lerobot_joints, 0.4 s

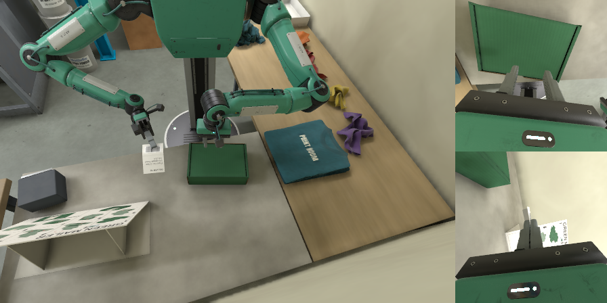R joints 20 65 -70 130 121 45 -162, 483 -210 141, 92 38 -10, 9 3 100, 0. L joints 70 21 -76 104 73 -101 74, 517 16 176, 0 0 -100, -10 -99 0, 46. Torso joints 672. Base. Camera 957 -41 863, -50 13 -85, 13 99 8
{"right_j1.pos": 19.7, "right_j2.pos": 65.2, "right_j3.pos": -69.9, "right_j4.pos": 129.6, "right_j5.pos": 120.7, "right_j6.pos": 44.5, "right_j7.pos": -162.2, "right_grip.pos": 0, "left_j1.pos": 69.6, "left_j2.pos": 20.5, "left_j3.pos": -76.1, "left_j4.pos": 104.2, "left_j5.pos": 72.5, "left_j6.pos": -100.5, "left_j7.pos": 73.6, "left_grip.pos": 42, "t1.pos": 672.4, "forward.pos": 0.0, "left.pos": 0.0, "turn_left.pos": 0.0}

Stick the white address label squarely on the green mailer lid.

{"right_j1.pos": 37.5, "right_j2.pos": 49.3, "right_j3.pos": -91.8, "right_j4.pos": 129.4, "right_j5.pos": 128.2, "right_j6.pos": 65.5, "right_j7.pos": -172.5, "right_grip.pos": 0, "left_j1.pos": 69.6, "left_j2.pos": 20.5, "left_j3.pos": -76.1, "left_j4.pos": 104.2, "left_j5.pos": 72.6, "left_j6.pos": -100.6, "left_j7.pos": 73.7, "left_grip.pos": 42, "t1.pos": 672.2, "forward.pos": 0.0, "left.pos": 0.1, "turn_left.pos": 0.0}
